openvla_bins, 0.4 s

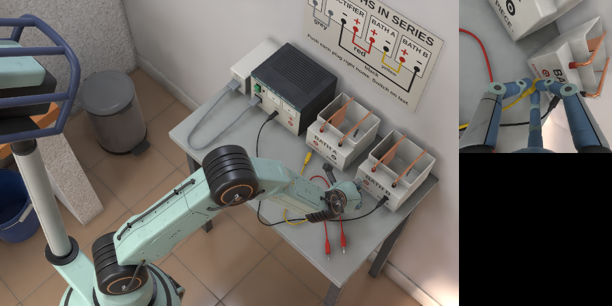R 365 107 1651, 52 -11 84, 85 10 -52, 9, tips 0 -15 145, 7 4 143, -12 7 146. Base. Camera 2391, -4 -51 -86

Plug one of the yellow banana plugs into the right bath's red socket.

133 127 131 128 128 128 0 128 128 128 128 128 128 128 128 128 128 128 128
